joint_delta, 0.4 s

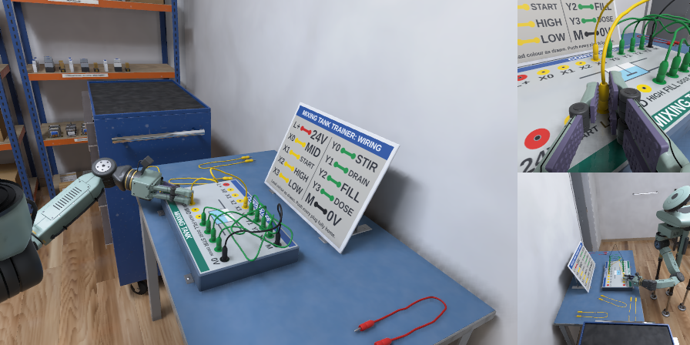R joints -96 51 68 98 56 73 63, 696 201 79, 58 -80 -16, -81 -59 1, 11. Torso joints 581. Base. Camera 219 -511 560, 67 61 -43, 69 -72 6

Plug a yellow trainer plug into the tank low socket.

R503502496499497504497514 B500500500
